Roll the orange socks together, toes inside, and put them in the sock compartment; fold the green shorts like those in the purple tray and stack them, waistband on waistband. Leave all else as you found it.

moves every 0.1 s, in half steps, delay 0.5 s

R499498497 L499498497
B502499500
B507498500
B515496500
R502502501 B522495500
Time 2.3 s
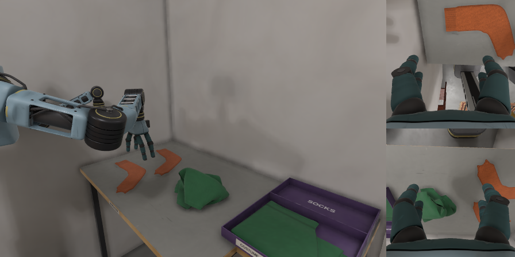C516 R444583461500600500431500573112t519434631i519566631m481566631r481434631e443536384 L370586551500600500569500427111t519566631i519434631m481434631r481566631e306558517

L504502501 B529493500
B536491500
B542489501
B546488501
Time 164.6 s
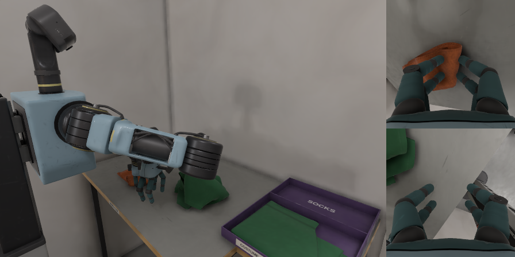C516 R459614434500600501463500407059t519462631i519537631m481537631r481463631e503552371 L430637499490592538523539411024t518521631i519481631m481480631r481519631e371575517

L499498504t500492497i500512495m500515494
L499496504t500491497i500513494m500515493
L499496504504500501500r500484493
L497496503510500502500i500514494
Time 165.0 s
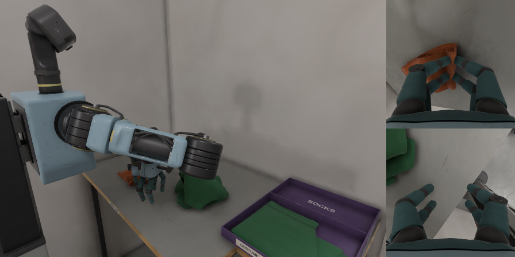C516 R459614434500600501463500407059t519462631i519537631m481537631r481463631e503552371 L430638500491593536523537410002t518512628i519493627m481491627r481510627e369575518

L497496503516500504500t500490496m500516492r500483492
L497494503520500504500
L497496501516500504500i500515493
Lm500517492
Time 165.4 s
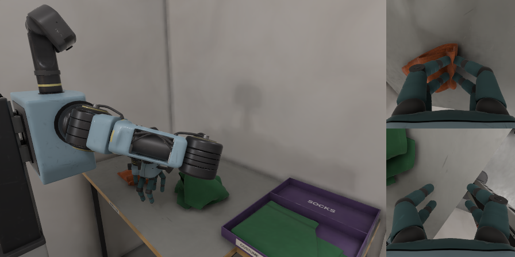C516 R459614434500600501463500407059t519462631i519537631m481537631r481463631e503552371 L430637501491593536523537410002t518511629i519493627m481491628r481510628e369575518

hold
Lr500483492
hold
Lt500489496
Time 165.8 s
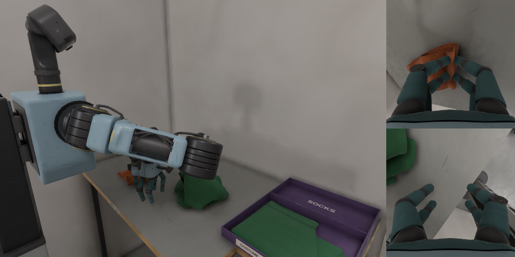C516 R459614434500600500463500407059t519462631i519537631m481537631r481463631e503552371 L430637502489590543522545413002t518511629i519493628m481491629r481509629e371575517

hold
hold
Li500516492m500518491r500482491
Lt500489495
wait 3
L497492501495498496500
L494486504489496489500
L491482505484496485500e465484523
L491480507483496484500
L490480509481496484500
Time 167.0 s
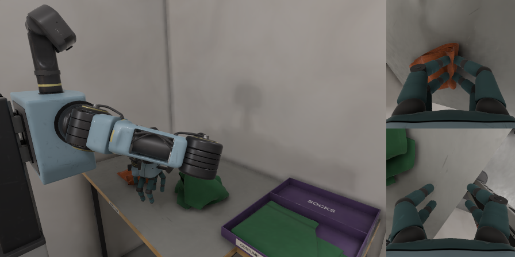C516 R459614434500600501463500407059t519462631i519537631m481537631r481463631e503552371 L430637502488588545522547414002t519511629i519493629m481491629r481510629e372575517

L490482509481494484500
L490482509479494483500
L488482508479494483500
L487482510480492481500
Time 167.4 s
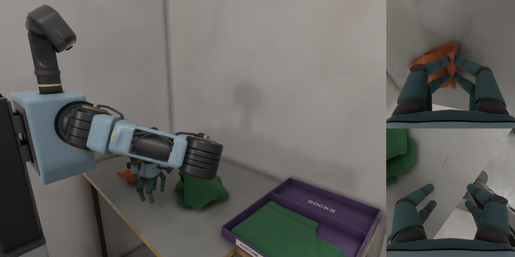C516 R459614434500600501463500407059t519462631i519537631m481537631r481463631e503552371 L429635502492591540526541412002t519511629i519493628m481491629r481510629e369574518

L487484512480490481500
L486486514480488481500
L485486516480486481500
L485484516478484480500
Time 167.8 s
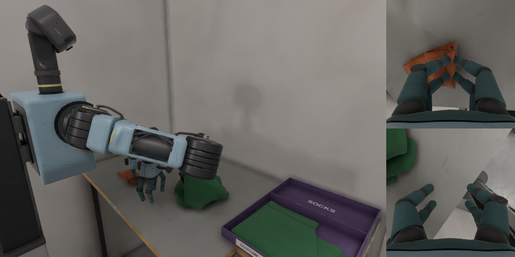C516 R459614434500600501463500407059t519462631i519537631m481537631r481463631e503552371 L428632503500596529532528409002t519511629i519493628m481492629r481510629e361572522

L483484517478482480500
L482484519476480480500
L479488520476480480500r500481491
L479488520477480478500
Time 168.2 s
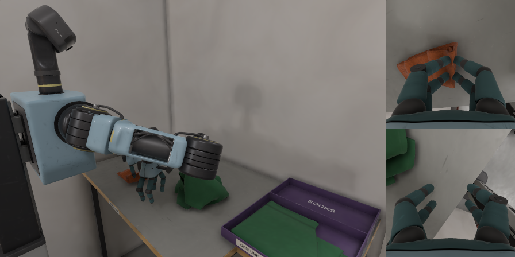C516 R459614434500600501463500407059t519462631i519537631m481537631r481463631e503552371 L426629505509598518539514409002t519511629i519493628m481492629r481510629e352569524

L478490522477480478500
L478492522477480478500
L478494522476480480500
L478496522474480479500
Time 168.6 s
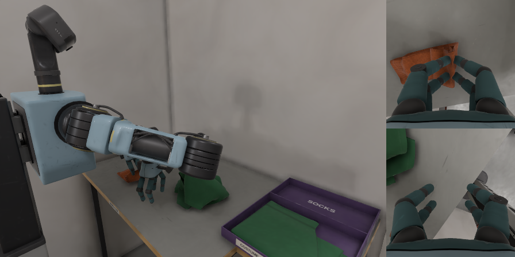C516 R459614434500600501463500407059t519462631i519537631m481537631r481463631e503552371 L424627508519598507549497413002t518511629i519493628m481492629r481510629e341565524

L478498523473480481500t500488495
L476502523473480481500
L475506525474480483500
L475508525474482483500i500516492
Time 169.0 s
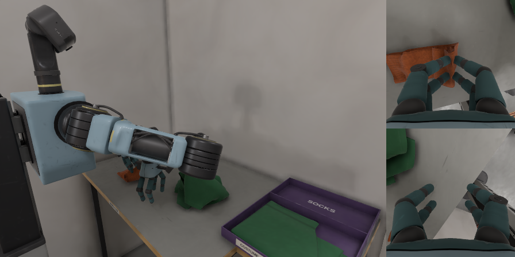C516 R459614434500600500463500407059t519462631i519537631m481537631r481463631e503552371 L421626511531595497557479421001t518511629i519493628m481492629r481510630e330559524

L475510525476482484500
L478510523476484484500
L479512520477484487500
L480512518477486487500
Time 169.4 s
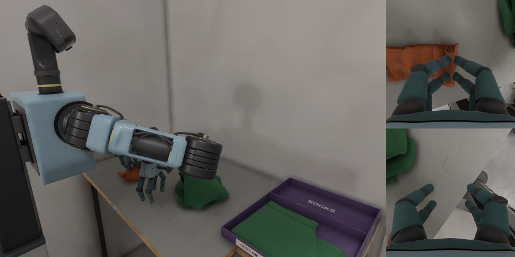C516 R459614434500600500463500407059t519462631i519537631m481537631r481463631e503552371 L417625515542590487562461432001t518511630i519494628m481492629r481510630e322553522

L483514517478488489500
L483514517480490490500
L485514516481492493500
L487516512483494493500
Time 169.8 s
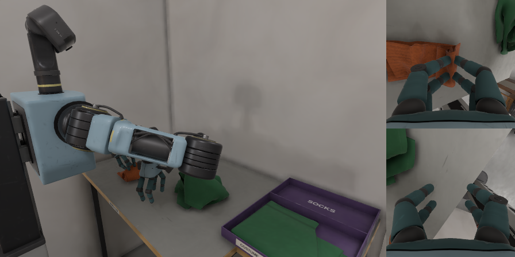C516 R459614434500600500463500407059t519462631i519537631m481537631r481463631e503552371 L414627519552583480564447444001t518512630i519494628m481492629r481510630e317548520

L489518511484496496500
L489518511484498496500
L490518509486498497500
L491512505491498496500
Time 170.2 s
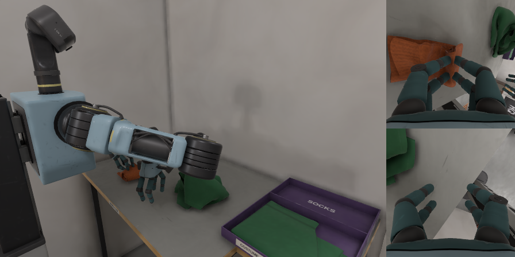C516 R459614434500600500463500407059t519462631i519537631m481537631r481463631e503552371 L411629522558577474564437456001t518512630i519494628m481492629r481510630e316547519

L495506502494498498500
hold
hold
hold
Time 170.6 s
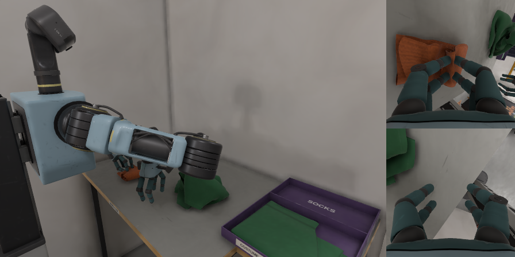C516 R459614434500600500463500407059t519462631i519537631m481537631r481463631e503552371 L409632524561573468563431463001t518512630i519494628m481492629r481510630e316549519

hold
hold
hold
hold
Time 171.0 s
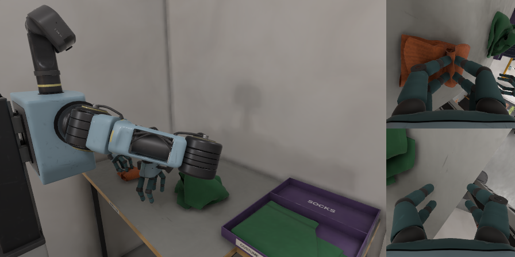C516 R459614434500600500463500407059t519462631i519537631m481537631r481463631e503552371 L408633524562570466562429466001t518512630i519494628m481492629r481510630e316550519

L499498497500502500500t501485493i500519490m500521489r500477488
L498500499500504500500t501482491i500522486m500524485r500473484
L498500499501506498500t501487494i500516491m500518490r500480489
L496500500t500497499i500502499m500503498r500494497
L496500500498506499500t500503501i500491503m500493502r500505501
L496498500498506499500t500507501i500487503m500489502r500509501
L496498500498506499500t500508501i500487503m500489502r500510501
L496498500500506500500t500507501i500490501m500491501r500508501
L496500500503504503500i500495500m500495500r500504500
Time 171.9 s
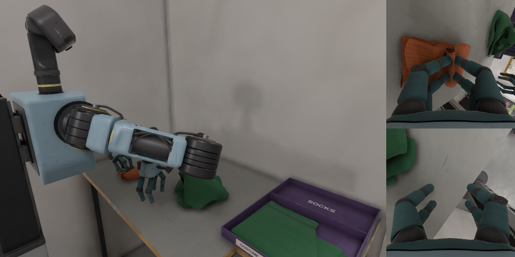C516 R459614434500600500463500407059t519462631i519537631m481537631r481463631e503552371 L408634525562570465561429465001t518512630i519494628m481492629r481510630e317551519

L496498500506502507500t500504500i500496500m500495500r500504500
L496498500508502512500m500497500
L494496500509500514500t500504500i500495500m500495500r500505500
L493496501510500517500t500503500
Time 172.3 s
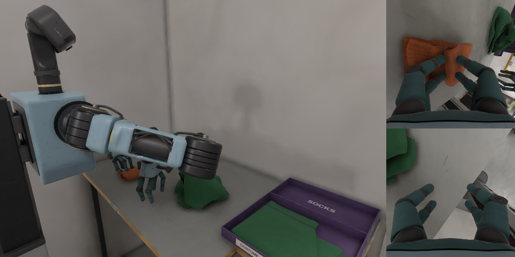C516 R459614434500600500463500407059t519462631i519537631m481537631r481463631e503552371 L407634525561570462559428464020t518519631i519482631m481482631r481518631e317551519

L493496501510500517500t500505500i500494500m500495500r500505500
L495496502511500515500i500496500
L497496501511500515500t500504500i500495500m500496500r500504500
L498496499512502518500i500497500r500503500
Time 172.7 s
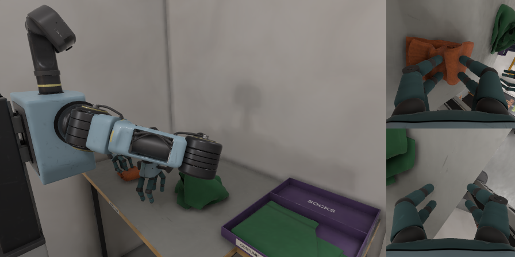C516 R459614434500600500463500407059t519462631i519537631m481537631r481463631e503552371 L407634525557573463562432460029t518523631i519478631m481477631r481523631e317551519

L500494500513504520500t500503500i500497500m500497500r500503500
L501494498517508522500t500502500
L503494499519508523500t500502500i500497500m500497500r500503500
L503494497518510525500
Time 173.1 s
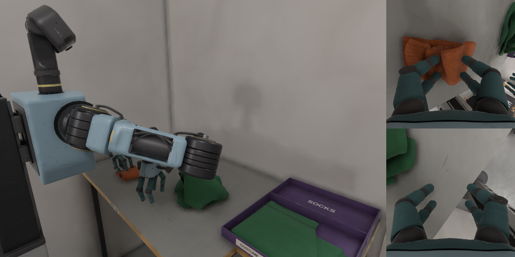C516 R459614434500600500463500407059t519462631i519537631m481537631r481463631e503552371 L406633526550580468568440457039t518528631i519472631m481472631r481528631e317549520

L503494499518510525500t500502500i500497500m500498500
L503494499518512525500i500498500r500502500e527510513
L503494499518512525500m500499500
L504494500519514523500r500501500
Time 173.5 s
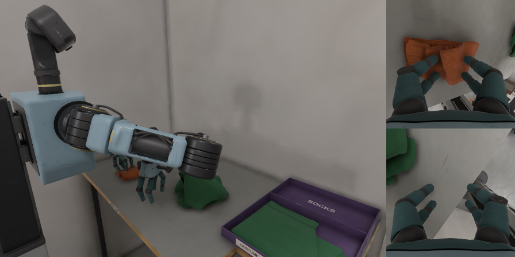C516 R459614434500600500463500407059t519462631i519537631m481537631r481463631e503552371 L405633526540588473573452451045t518531631i519470631m481470631r481530631e318549520

L506496496520516521500t500501500m500499500r500501500
L506498496520518521500
L505498493520518519500m500499500
L507498494519520518500
